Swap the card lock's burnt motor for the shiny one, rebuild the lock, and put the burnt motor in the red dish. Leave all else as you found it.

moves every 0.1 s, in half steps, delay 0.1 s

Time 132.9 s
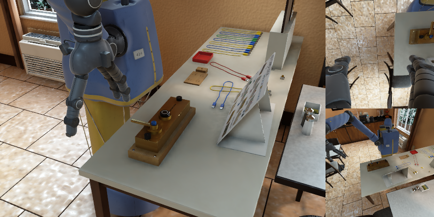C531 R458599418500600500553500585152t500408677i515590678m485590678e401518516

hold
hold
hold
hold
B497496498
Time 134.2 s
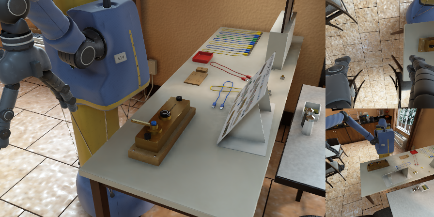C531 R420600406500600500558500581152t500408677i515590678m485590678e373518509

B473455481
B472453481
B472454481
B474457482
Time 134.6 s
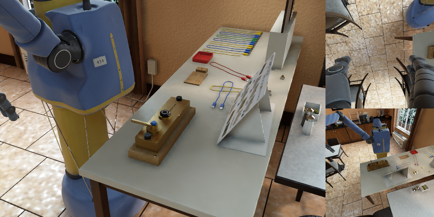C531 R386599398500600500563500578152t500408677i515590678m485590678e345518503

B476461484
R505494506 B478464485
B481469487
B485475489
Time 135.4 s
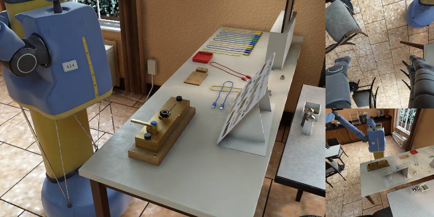C531 R343599390501600500568500574152t500408677i515590678m485590678e307518498

hold
hold
hold
hold
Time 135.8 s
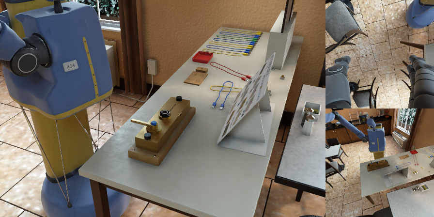C531 R343599390500600500568500574152t500408677i515590678m485590678e306518498

hold
hold
hold
R498498506
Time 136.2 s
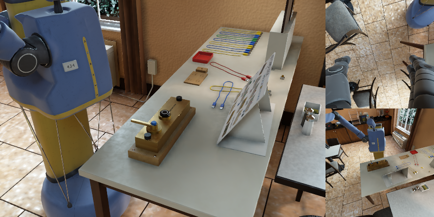C531 R343599390500600500568500574152t500408677i515590678m485590678e306518498

R496500507
R495500509501500498500
R495502511
R494506513501502496500
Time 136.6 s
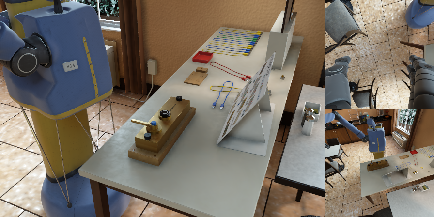C531 R343600391501600500568499574152t500408677i515590678m485590678e305518498

R493508515
R490508518501502496500
R492510520501500496500
R491512522502500494500
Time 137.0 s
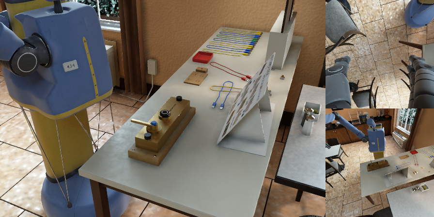C531 R341602394504600501569497573152t500408677i515590678m485590678e299520499

R493516523502502494500
R492516525500502494500e457518504
R494518527500500492500e455520505
R496518532502500492500
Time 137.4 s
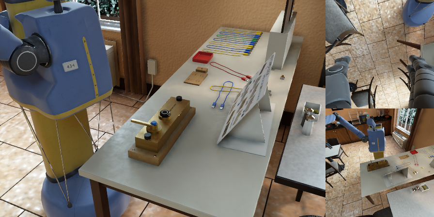C531 R339607398508600502569493572152t500408677i515590678m485590678e290523501

R498522533502500492500
R502524534502500492500
R504524535501500490500
R507524538501498490500
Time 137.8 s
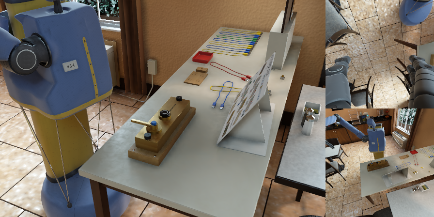C531 R340612405514599503568488572152t500408677i515590678m485590678e279528503

R509522538501498490500
R515522540501498490500
R518524543501498490500
R522524544501498490500
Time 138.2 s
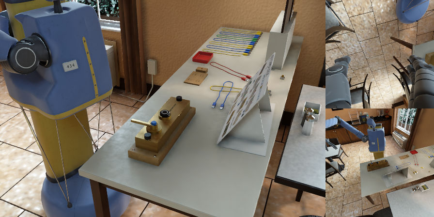C531 R342618413521598503566483573152t500408677i515590678m485590678e266537505

R526522544502496488500
R528520546502496488500
R530520547499496489500
R534516548499494489500
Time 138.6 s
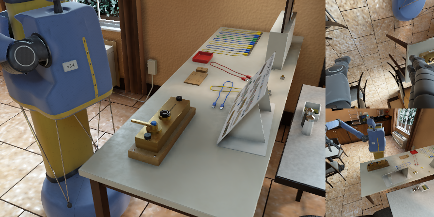C531 R348624422529596504563478574152t500408677i515590678m485590678e255547505

R537514549499494489500
R539512550500494487500
R539510551500494487500
R539510551497494489500
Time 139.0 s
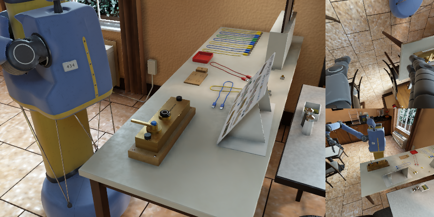C531 R356627432536593504558474577152t500408677i515590678m485590678e246558505

R539508550497492489500e472558489
R539504550499492489500e475560486
R539504550499494489500e477560485
R539502551497494491500e479556487
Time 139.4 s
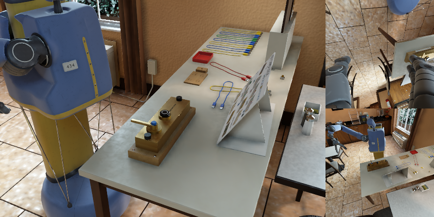C531 R365629442543590505552471580152t500408677i515590678m485590678e240570503

R537500549497492491500e481552488
R535500548497492491500e487548488
R534498546497494491500e486546490
R532496545497494491500e489548488
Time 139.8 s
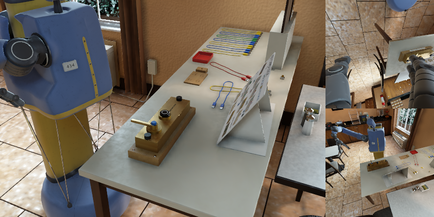C531 R373630452548587504546471584152t500408677i515590678m485590678e237580500

R529496542498494493500e491542487
R526498539498494493500e495536490
R524496537498494493500e492532493
R522496536496494493500e494534494
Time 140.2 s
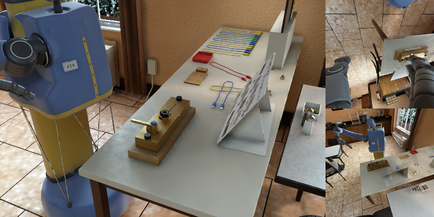C531 R379630461553585504541470586152t500408677i515590678m485590678e236588497

R520496531497496495500e495526494
R517496526497496495500e497522497
R516496524e494516498
R512496522499498498500e496514499
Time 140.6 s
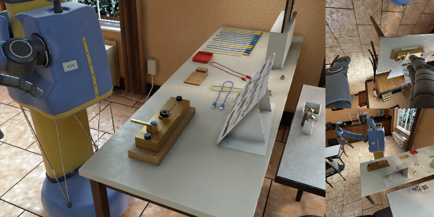C531 R383630467556583503537471588152t500408677i515590678m485590678e236594495

R507496517499498498500e496514501
R507496512
hold
hold
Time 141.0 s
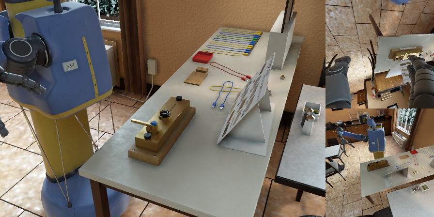C531 R385630469557582503536471589152t500408677i515590678m485590678e236596493

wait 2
R501496504
R500494506
hold
R501494504
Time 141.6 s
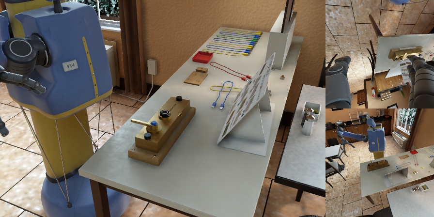C531 R385629470557582504536471589152t500408677i515590678m485590678e236596493

hold
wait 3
R503498503
R503498503501500498500
R506500502502500499500
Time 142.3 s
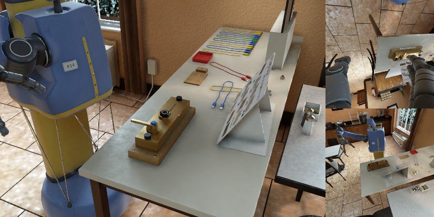C531 R385629470557582504536471589152t500408677i515590678m485590678e236596493

R506500502502500499500e497516497
R510502501503500497500e500522494
R510504501505500497500e500518494
R512504502507500498500e500516492
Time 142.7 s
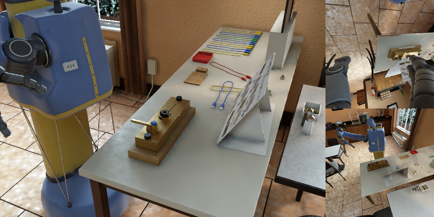C531 R386630470558581505536468588152t500408677i515590678m485590678e237599491

R516504503507500496500e505522489
R518506501507500496500e504526487
R521508500507502496500e507526485
R523508501509502497500e510526482
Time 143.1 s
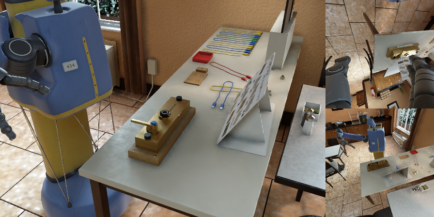C531 R390632469560579510535463586152t500408677i515590678m485590678e239605487

R524508503509500497500e512528481
R528508504509498497500e513526479
R532510505509498497500e513528477
R534510506511500497500e520528475
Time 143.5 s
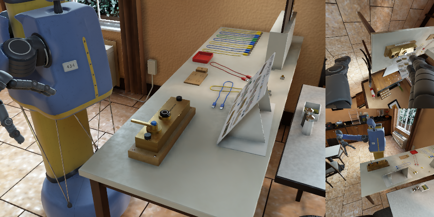C531 R394634469562577515534456583152t500408677i515590678m485590678e243612480

R538510507511500497500e523530472
R541510508511498497500e528526471
R543510509513496498500e530524469
R545510511513498498500e533524468
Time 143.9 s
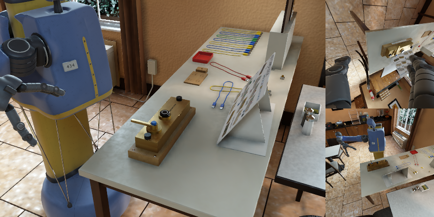C531 R403637470564573523532448579152t500408677i515590678m485590678e250619472

R548508515513498500500
R555508519513496500500
R557512519512496502500
R556510521512496502500e550518465
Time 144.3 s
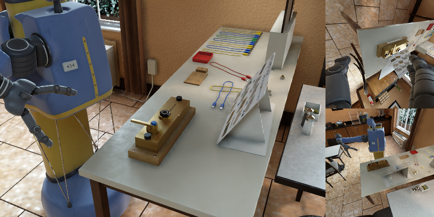C531 R413640473563571532530440574152t500408677i515590678m485590678e261625463

R558508524510494503500e555510464
R559506526509494505500e558502461
R562504529509494505500e564504461
R563504532508494507500e568498462
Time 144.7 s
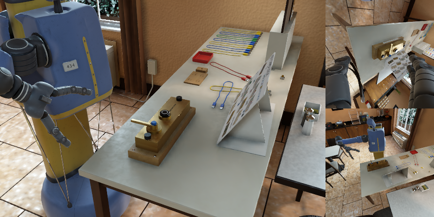C531 R425642477560569540529435570152t500408677i515590678m485590678e274628453

R560504535508494507500e567496466
R560502537506494508500e569488467
R559504539505494510500e574484468
R559504539503494509500e573480472
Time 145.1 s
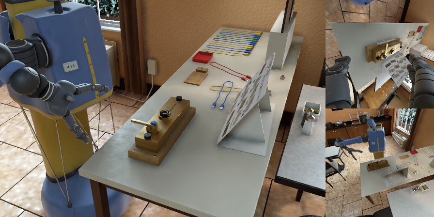C531 R439644484554570547529432567152t500408677i515590678m485590678e291627445

R557504538503496511500e574472477
R555504540501496511500e573470480
R554504542498496512500e579466482
R552504541498496514500e580460485
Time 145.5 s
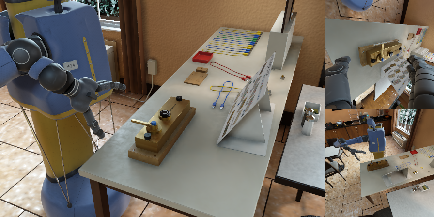C531 R450645491547572551532433567152t500408677i515590678m485590678e309621439

R549504540496496513500e574454489
R545504539494498513500e571450494
R541504538494498513500e570450498
R540504535493498515500e571446501
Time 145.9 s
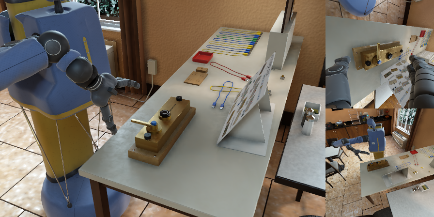C531 R462647500536578550537438569152t500408677i515590678m485590678e327610436

R536506532492500514500e567444506
R535506529490502514500e565438512
R532506526490502514500e562438515
R528506523488502513500e560440516
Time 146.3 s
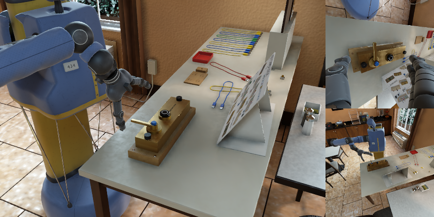C531 R470649507527585546543447573152t500408677i515590678m485590678e343597437

R526506518488502513500e557440519
R524506516486504512500e554438523
R521504513486504512500e551436526
R518504510486504512500e546440527
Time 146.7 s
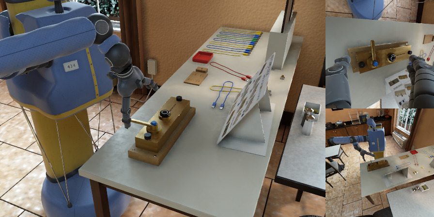C531 R476651510519591538550458576152t500408677i515590678m485590678e356583442

R517502507486506510500e543442530
R515502505484506510500e541444531
R514500502484506510500e538444533
R513500500485506508500e534448531
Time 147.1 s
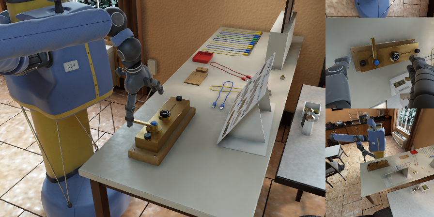C531 R479653511513595529555469577152t500408677i515590678m485590678e366570448

R509498498485506508500e530452532
R507498496485506508500e528454532
R508498494488506507500e524458530
R506494494488506505500e522460530
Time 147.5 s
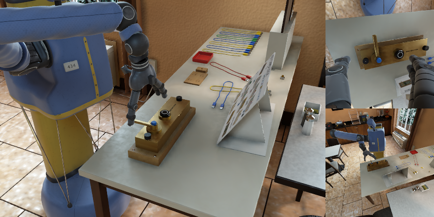C531 R482653509507598517561482577152t500408677i515590678m485590678e373559455

R504496493488504505500e520464529
R504494493488504505500e519468527
R504494495491506503500e517472526
R504494495491506503500
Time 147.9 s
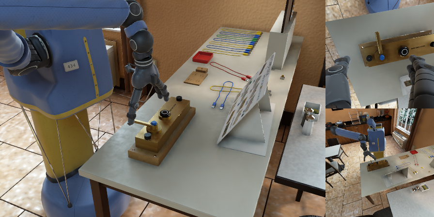C531 R483653507503600509564491576152t500408677i515590678m485590678e378550462

R502494494491504503500e513480519
R501496496493502502500
R501496498495502503500e507486512
R501496498496502501500e507488512
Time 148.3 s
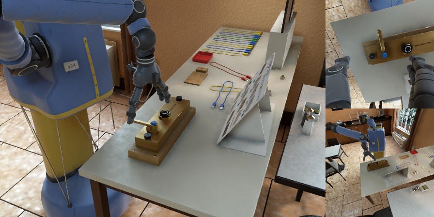C531 R483652505501600504567496574152t500408677i515590678m485590678e380545466

R502494501496502501500
hold
hold
R499498502
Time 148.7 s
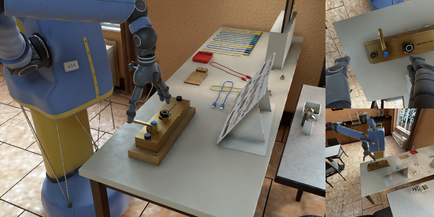C531 R484652505501600501568499574152t500408677i515590678m485590678e381543468

R499498502
hold
R501500504t500504500i500496500m500496500
R504516507t500512500i500488500m500488500
R507536511
R510556514t500510499i500490499m500490499
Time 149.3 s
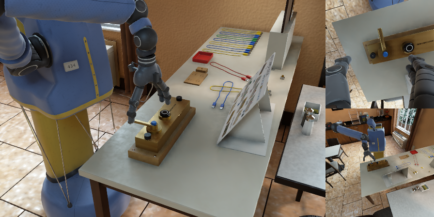C531 R484653505501600501568499574149t500413677i515585679m485585679e382544468

R513566519498500501500t500508499i500489499m500489499e538530491
R511558518t500507500i500489500m500489500e537524496
R510546516t500506500i500488500m500488500e527522494
R503532509t500506500i500487500m500487500
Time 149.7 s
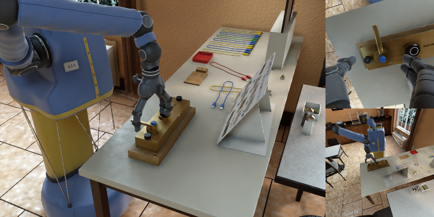C531 R486665507499600500568500574124t500425676i515572678m485572678e390549467

R501522504t500507500i500488500m500488500
R499512502t500508500i500488500m500488500
Rt500509500i500488500m500488500
Rt500509500i500488500m500488500
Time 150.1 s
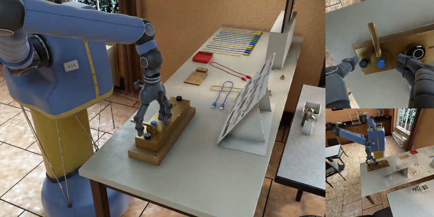C531 R487672508500600500568500573099t500434677i515555678m485555678e392552465

Rt500509500i500488500m500488500
Rt500510500i500488500m500488500
Rt500510500i500488500m500488500
Rt500512500i500488500m500488500
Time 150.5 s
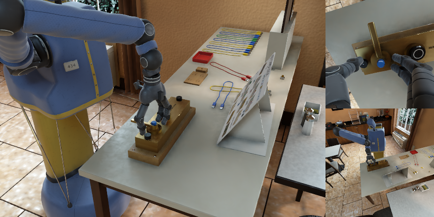C531 R487672509500600500568500573074t500444677i515541678m485541678e392552465

Rt500512500i500488500m500488500
Rt500507500i500488500m500488500
R501498502500498500500t500501500i500499500m500499500
R501500502t500506499i500497498m500497498
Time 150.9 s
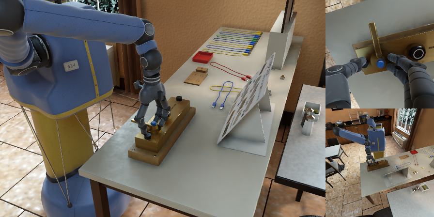C531 R487672509500600500568500573056t500451677i515530679m485530679e392552466

Rt500514498i500492497m500492497
Rt500521496i500487495m500486495
Rt500522496i500486496
hold
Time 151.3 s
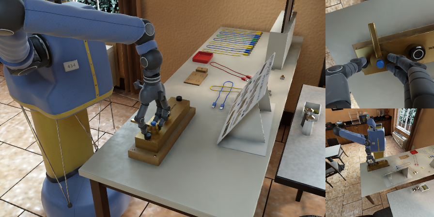C531 R487672509499600500568501573055t500452677i515530678m485530678e393552466

Rt500514497
Rt500503500i500490497
Rt500501500
hold
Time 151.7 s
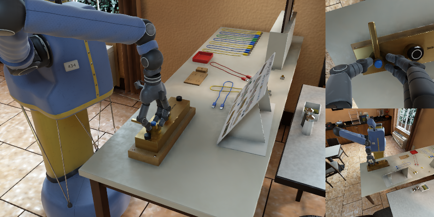C531 R488672509500600501567500574032t500471673i515525677m485526677e393553465

hold
hold
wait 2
R497496497t500501500i500492497m500491497
R497494497t500498501i500498499m500498499
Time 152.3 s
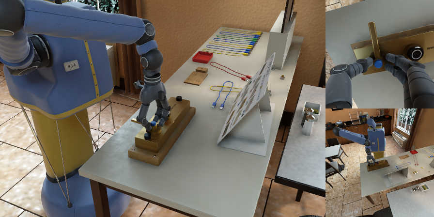C531 R487672509500600501567499574032t500471674i515526677m485526677e392553465

R497492497t500495503i500505501m500505501
R499492498t500494503i500507501m500507501
Ri500507501m500507501
hold
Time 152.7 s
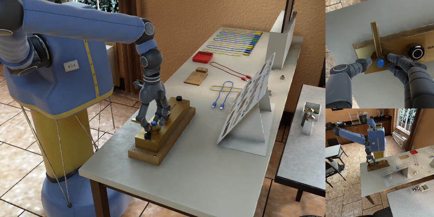C531 R487671508500600500567500574040t500467676i515530678m485530678e392552465

Ri500502500m500502500
hold
Rt500505500i500495500m500496500
Rm500495500
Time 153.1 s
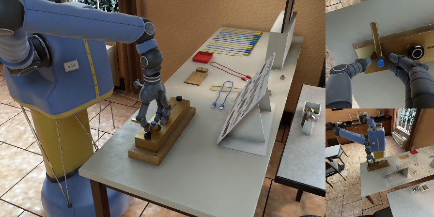C531 R487671508500600500567500574046t500465677i515534678m485534678e392552466

Ri500495500m500495500
Rt500503499i500498499m500498499
R499498504500502500500t500508498i500495499m500495499
R499500502500508500500t500501500i500499500m500499500
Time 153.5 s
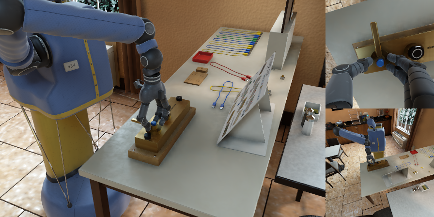C531 R487671509500600500567500574035t500471676i515528678m485529678e392552466

R498502501500514500500t500498501
R499502502t500496501
hold
hold
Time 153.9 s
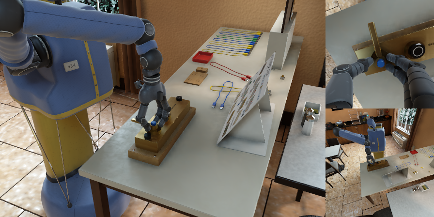C531 R487672508500600500572500569034t500471677i515527678m485528678e392553465

Rt500509500i500492501m500493501
Rt500512500i500489501m500489501
Rt500504500i500497500m500497500
Rt500505498i500497498m500497498
Rt500512494i500492496m500493496
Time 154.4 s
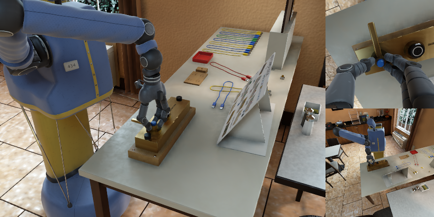C531 R487672508500600500572500569021t500477677i515521679m485521679e392553465

Rt500519492i500486495m500487495
Rt500517493
Rt500517493i500486495m500487496
hold
